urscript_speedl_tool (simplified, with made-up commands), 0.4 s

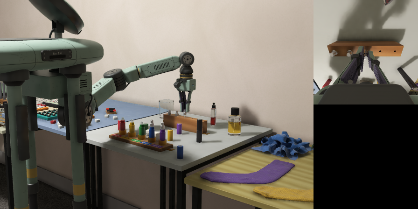R 145 405 1964, 0 100 0, 75 0 -67, 11. Base. Camera 512, 0 19 98, 100 0 0

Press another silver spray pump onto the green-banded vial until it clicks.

speedl(in_tool([-0.050, 0.000, -0.130, 0.00, 0.00, 0.00]), a=5)
rq_move(255)
set_base([0.000, 0.000, 0.000])
